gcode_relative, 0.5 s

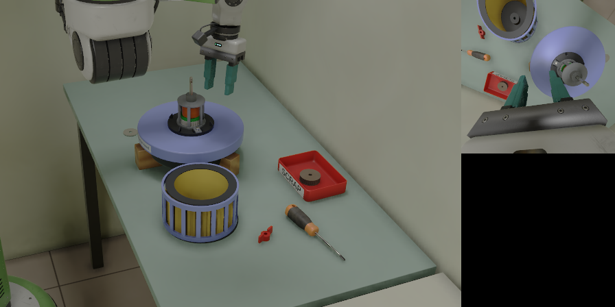R 408 433 251, -4 -14 -99, -96 27 0, 45. Base. Camera 760 -981 998, -18 82 -54, 97 24 3

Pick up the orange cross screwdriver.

G91 G1 X90.0 Y-57.1 Z-47.3 A-8.7 B2.3 C26.4 S44.7
